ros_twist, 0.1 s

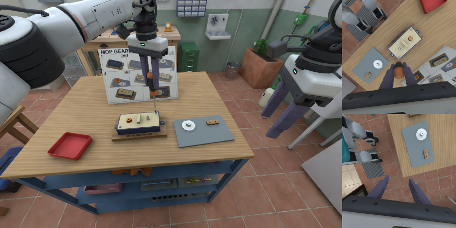R 410 -270 1090, 0 0 -100, 96 -27 0, 71. L 609 95 1087, 0 0 -100, 44 90 0, 29. Camera 152 3 1368, 71 2 -70, 3 -100 0

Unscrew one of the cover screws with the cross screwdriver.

right_twist: {linear: {x: 0.000, y: 0.000, z: 0.000}, angular: {x: 0.00, y: 0.00, z: 0.00}}
right_gripper: {position: 0.071}
left_twist: {linear: {x: 0.001, y: -0.003, z: -0.004}, angular: {x: 0.00, y: 0.00, z: -2.21}}
left_gripper: {position: 0.000}
